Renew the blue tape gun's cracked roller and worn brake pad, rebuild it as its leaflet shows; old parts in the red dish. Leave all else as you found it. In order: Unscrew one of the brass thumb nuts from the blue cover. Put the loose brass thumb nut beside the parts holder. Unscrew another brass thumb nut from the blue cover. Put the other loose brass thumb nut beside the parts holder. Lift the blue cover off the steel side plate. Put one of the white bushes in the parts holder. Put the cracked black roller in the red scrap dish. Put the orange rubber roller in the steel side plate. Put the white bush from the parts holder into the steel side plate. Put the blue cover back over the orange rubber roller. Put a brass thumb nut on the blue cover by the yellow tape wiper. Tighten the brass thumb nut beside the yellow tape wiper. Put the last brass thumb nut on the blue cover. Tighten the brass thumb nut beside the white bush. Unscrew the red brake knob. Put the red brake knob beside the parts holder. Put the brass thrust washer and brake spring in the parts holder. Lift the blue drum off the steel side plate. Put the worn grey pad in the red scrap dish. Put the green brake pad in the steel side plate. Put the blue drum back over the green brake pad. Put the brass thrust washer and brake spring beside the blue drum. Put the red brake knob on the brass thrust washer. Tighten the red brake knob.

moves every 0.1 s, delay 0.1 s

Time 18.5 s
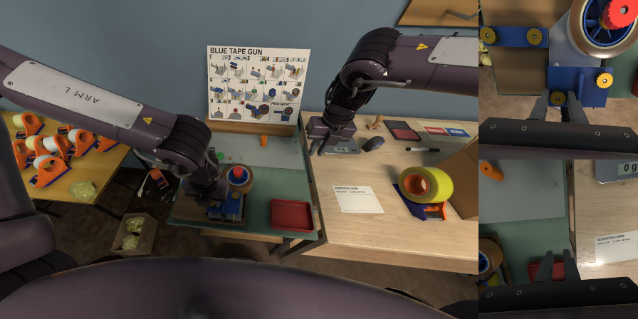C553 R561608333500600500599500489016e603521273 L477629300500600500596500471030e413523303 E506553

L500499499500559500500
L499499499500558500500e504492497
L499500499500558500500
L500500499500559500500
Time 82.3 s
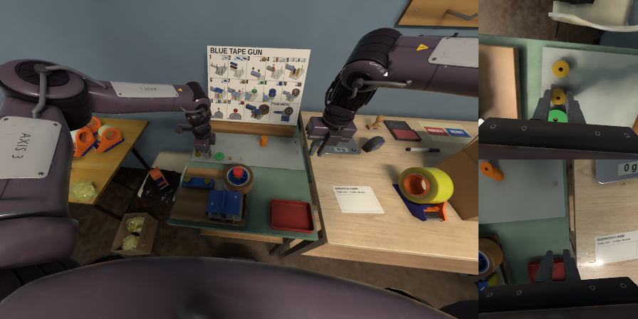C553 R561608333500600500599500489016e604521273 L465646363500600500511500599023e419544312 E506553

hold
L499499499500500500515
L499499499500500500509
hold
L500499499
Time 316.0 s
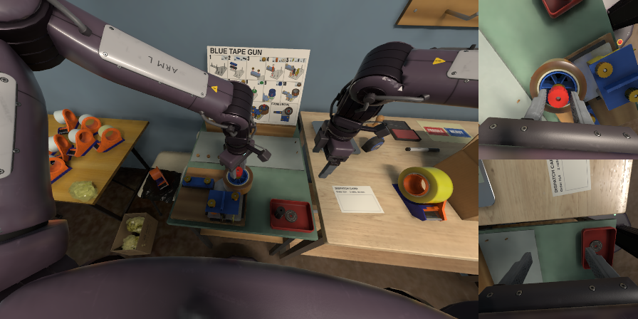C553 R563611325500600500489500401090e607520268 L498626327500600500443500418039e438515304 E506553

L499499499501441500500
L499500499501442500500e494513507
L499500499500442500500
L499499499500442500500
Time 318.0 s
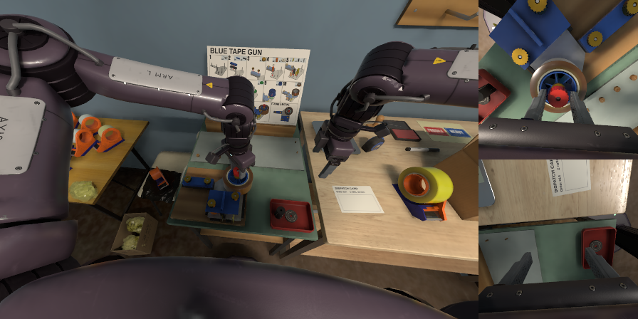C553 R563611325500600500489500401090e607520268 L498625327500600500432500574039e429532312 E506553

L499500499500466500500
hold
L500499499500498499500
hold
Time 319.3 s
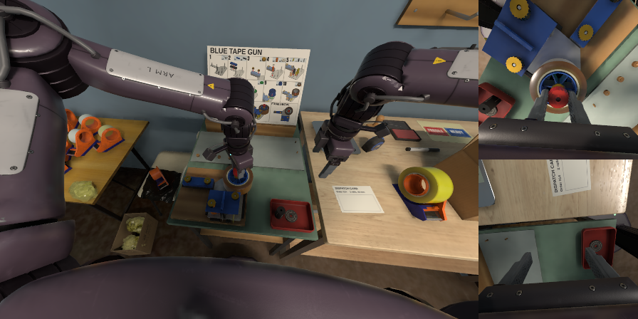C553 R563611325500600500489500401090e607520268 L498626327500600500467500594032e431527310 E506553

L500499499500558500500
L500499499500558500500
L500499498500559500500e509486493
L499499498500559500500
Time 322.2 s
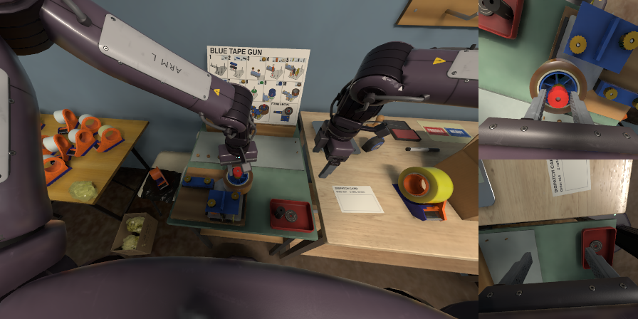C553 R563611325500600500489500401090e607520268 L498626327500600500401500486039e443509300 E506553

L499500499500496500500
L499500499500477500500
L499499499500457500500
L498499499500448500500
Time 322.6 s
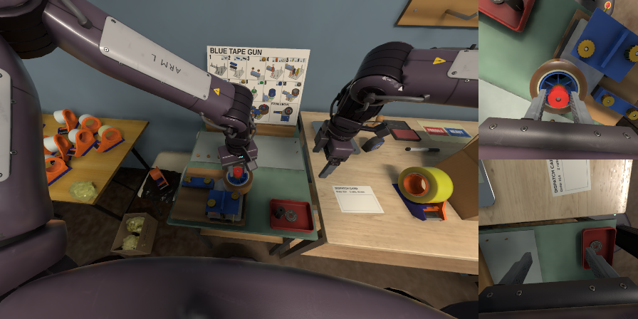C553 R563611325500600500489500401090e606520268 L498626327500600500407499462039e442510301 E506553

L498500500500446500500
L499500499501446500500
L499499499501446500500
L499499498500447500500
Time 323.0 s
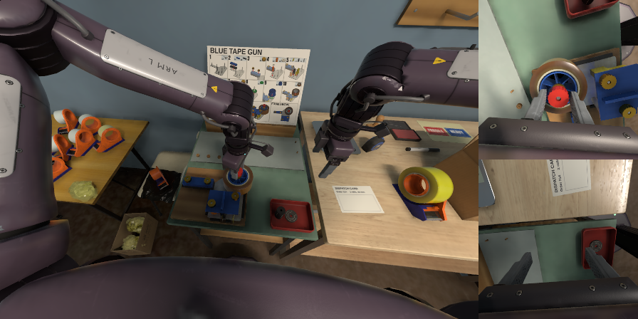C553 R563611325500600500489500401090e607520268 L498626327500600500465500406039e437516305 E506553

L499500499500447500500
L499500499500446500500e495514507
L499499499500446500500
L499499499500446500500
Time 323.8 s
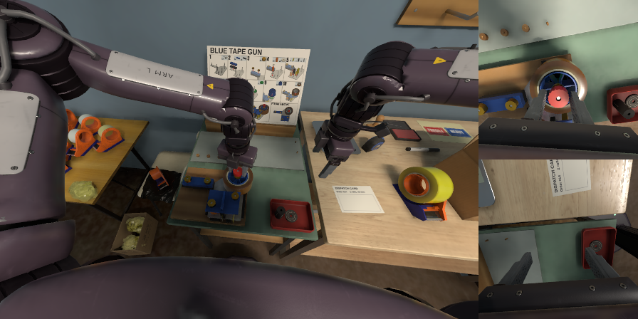C553 R563611325500600500489500401090e607520268 L498626327500600500596500473039e431528311 E506553

L499500499500446500500
L499500499500446500500e500502501
L499499499500446500500
L499499498500446500500e500505502
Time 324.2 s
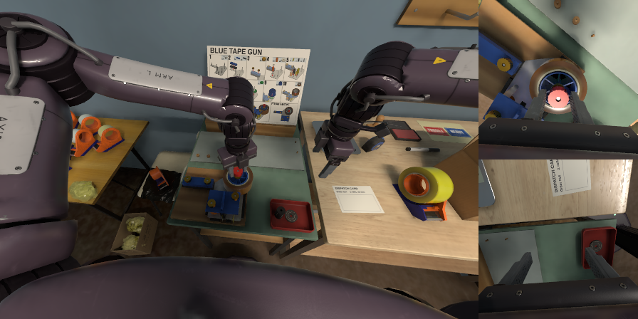C553 R563611325500600500489500401090e607520268 L498626327500600500585500552039e430531312 E506553

L499500499500450500484e502498500
L499500499500470500500
L499499499500490500500
hold
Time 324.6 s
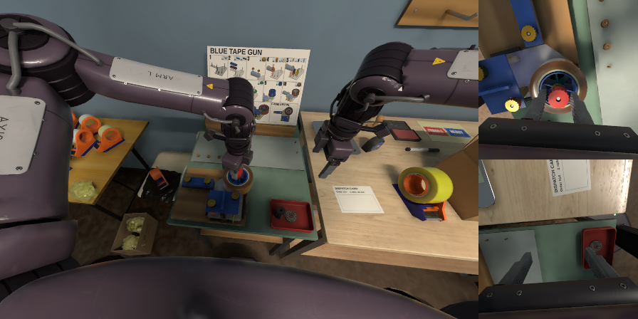C553 R563611325500600500489500401090e607520268 L498626327500600500543500590039e430531312 E506553

hold
hold
hold
hold
L499500498500523500500
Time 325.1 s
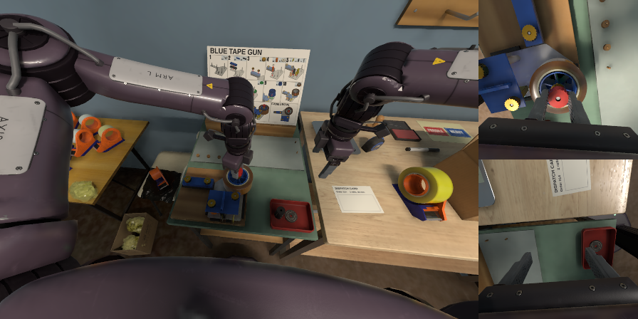C553 R563611325500600500489500401090e607520268 L498626327500600500543500591032e430531312 E506553

L499500498500546500500e505490497
L499500498500553500500
L499500498500553500500
L499500498500553500500e507487495
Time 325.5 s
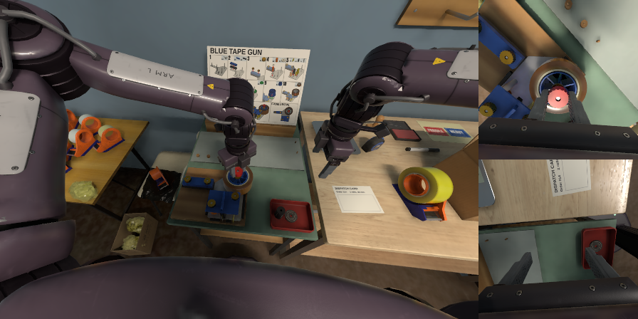C553 R563611325500600500489500401090e607520268 L498626327500600500589500546032e431528311 E506553

L499500498500554500500
L499500498500554500500
L499500498500554500500
L499500498500554500500e509487494
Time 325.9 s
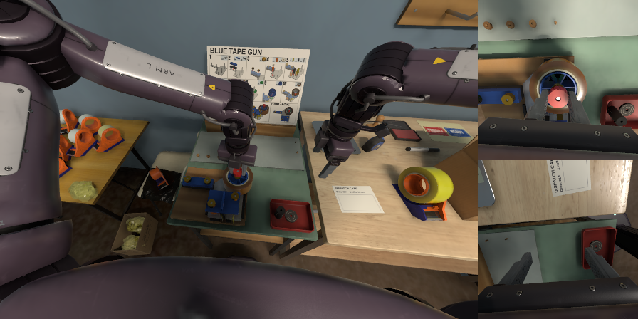C553 R563611325500600500489500401090e607520268 L498626327500600500594500466032e433522308 E506553

L499499498500554500500
L499500498500554500500
L499500498500554500500e510488493
L499499498500554500500e508492495
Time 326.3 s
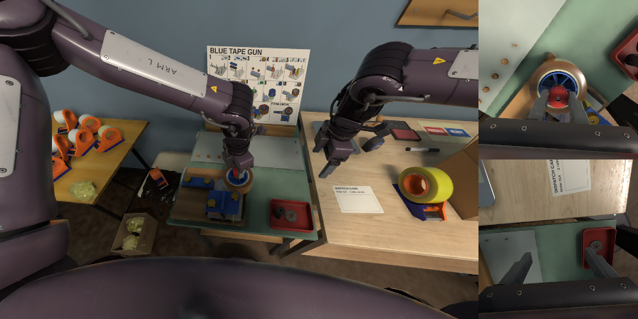C553 R563611325500600500489500401090e607520268 L498626327500600500539500408032e437516305 E506553

L498499499500555500500e504497498
L498499499500555500500e502499500
L498499499500555500500e503499500
L499500499500556500500e502502501
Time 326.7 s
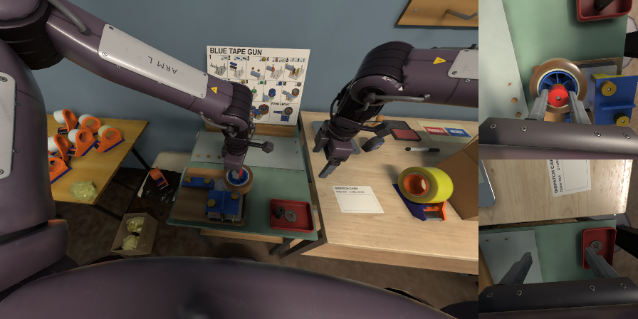C553 R563611325500600500489500401090e606520268 L497626327500600500460500408033e438514304 E506553

L500500498500556500500
L500500498500555500500
L499499498500552500500
L499498498500533500500
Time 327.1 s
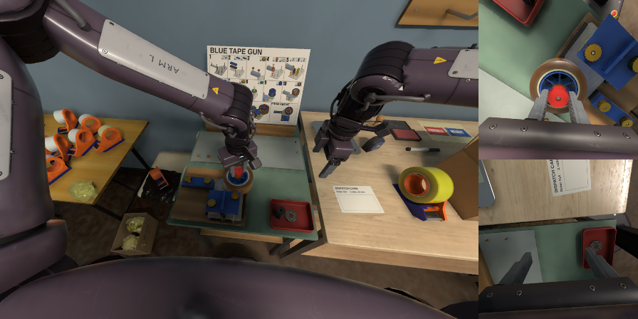C553 R563610325500600500489500401090e607520268 L498626327500600500406500466033e440511302 E506553

L498496499500513500500
hold
hold
hold
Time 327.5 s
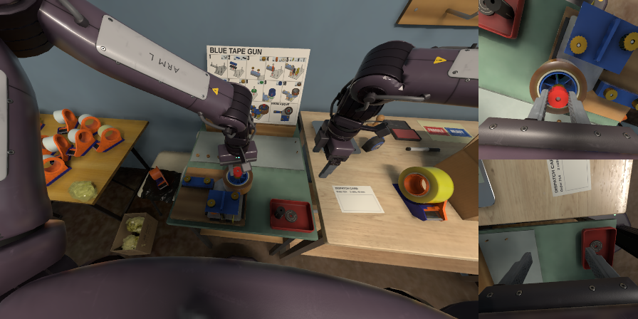C553 R563610325500600500489500401090e606520268 L498626327500600500401500485032e441510300 E506553

L499496499500501500514
L499496499500501500508
hold
hold
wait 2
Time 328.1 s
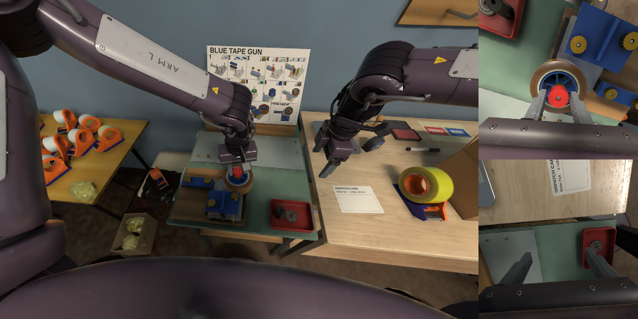C553 R563610325500600500489500401090e607520268 L498625327500600500401500485040e441509300 E506553

hold
hold
hold
L499492499
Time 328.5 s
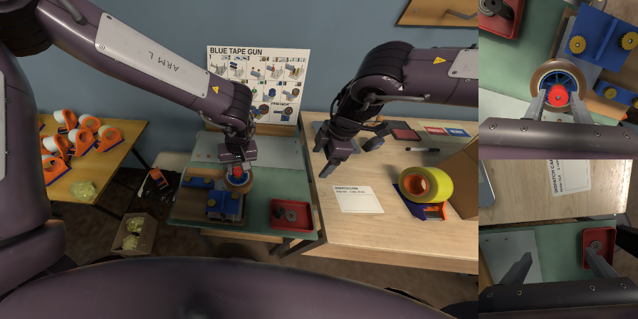C553 R563610325500600500489500401090e606520268 L498625327500600500401500486040e441509300 E506553

L498483499500499500500
L493471499500495500500
L486465500500488500540
L472470502500474500540
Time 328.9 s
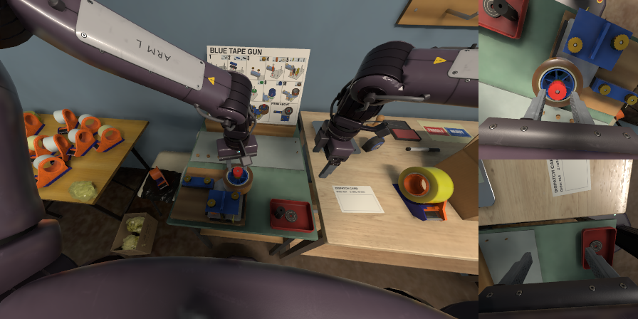C553 R563610325500600500489500401090e606520268 L497618327500600500402500482040e438506297 E506553

L459481504500461500540
L450492504500453500540e448519502
L446498505500449500540e441534506
L444500505500448500540e447532499
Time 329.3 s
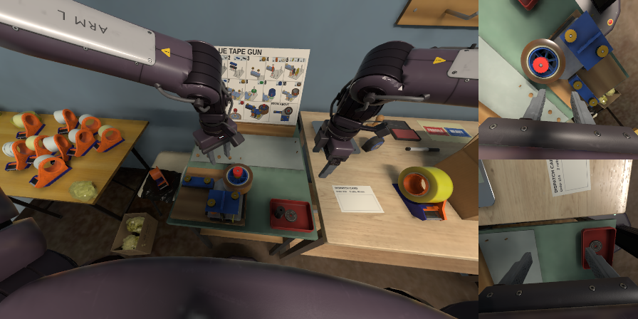C553 R563611325500600500489500401090e606520268 L481609330500600500425501434049e420507294 E506553

L445500504500448501526
L452500503500453501500
L461500502500462501500
L474503502500475501500
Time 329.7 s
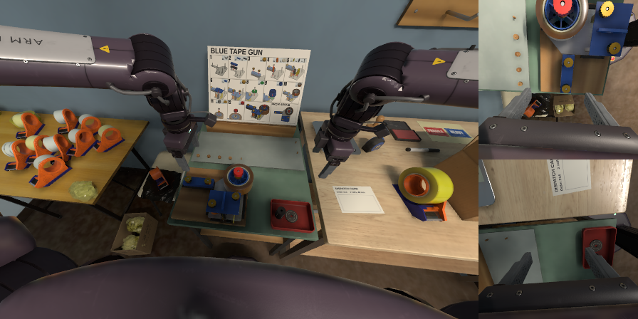C553 R563611325500600500489500401090e607520268 L458609332501600500492500400089e399518290 E506553

L487507501500487500500
hold
hold
hold
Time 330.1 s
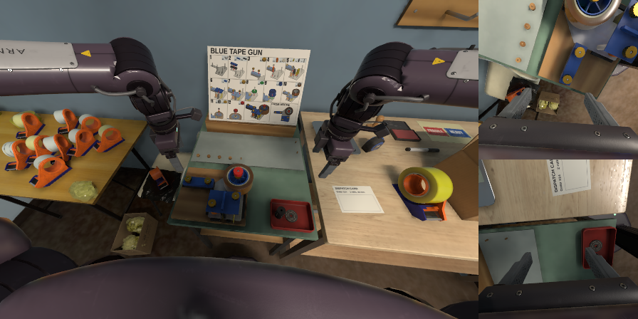C553 R563611325500600500489500401090e607520268 L451611333501600500518500402089e394522288 E506553

hold
hold
L499500499
hold
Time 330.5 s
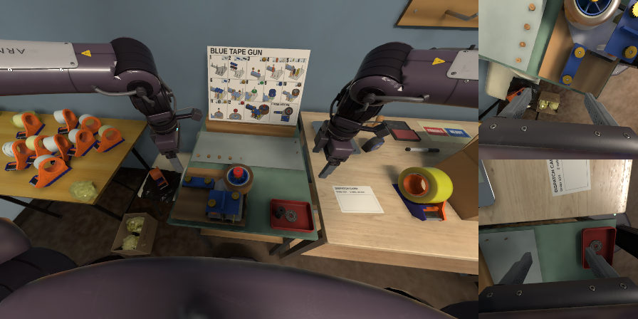C553 R563611325500600500489500401090e607520268 L451611333500600500517500401089e394522288 E506553

hold
hold
hold
hold
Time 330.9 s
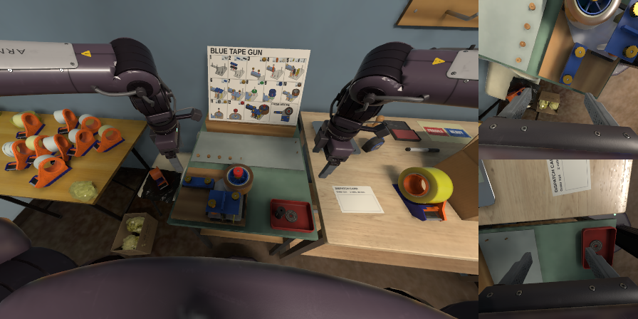C553 R563611325500600500489500401090e607520268 L450611333500600500517500401089e394522288 E506553

hold
hold
hold
hold
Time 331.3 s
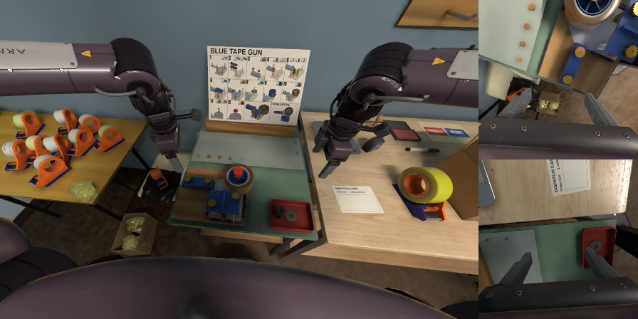C553 R563611325500600500489500401090e607520268 L450611333500600500517500401089e394522288 E506553

done
